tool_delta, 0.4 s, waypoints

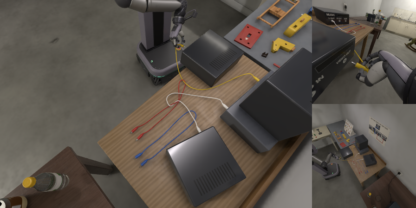R 123 748 668, 40 81 -43, -73 0 -68, 2, tips 15 28 91, 17 47 92, 6 38 53, -9 36 47. Base. Camera 1560, -1 92 40, 100 2 0

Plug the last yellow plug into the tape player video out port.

R508501514501490499498t501508497i500492496m500500500r500500500 B500500500
